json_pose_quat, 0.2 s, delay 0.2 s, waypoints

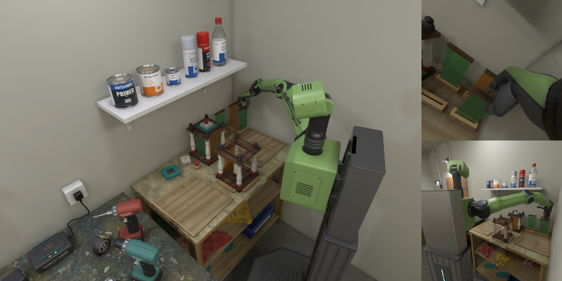R 549 -677 217, 6 -3 -100, 95 -30 7, 26, tips 15 27 124, 24 68 125, 6 67 125, -10 40 66. Base. Camera 31 797 1067, 38 -72 -58, -90 -44 -5
{"arm": {"position": [0.549, -0.677, 0.217], "rotation": [0.033, 0.807, 0.589, 0.016], "gripper": 0.026, "thumb": [0.015, 0.027, 0.124], "index": [0.024, 0.068, 0.125], "middle": [0.006, 0.067, 0.125], "ring": [-0.010, 0.040, 0.066]}, "base": [0.000, 0.000, 0.000]}

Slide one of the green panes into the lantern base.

{"arm": {"rotation": [0.034, 0.807, 0.589, 0.020], "gripper": 0.017, "thumb": [0.015, 0.032, 0.124], "index": [0.024, 0.064, 0.125], "middle": [0.006, 0.063, 0.125]}, "base": [0.000, 0.000, -0.001]}
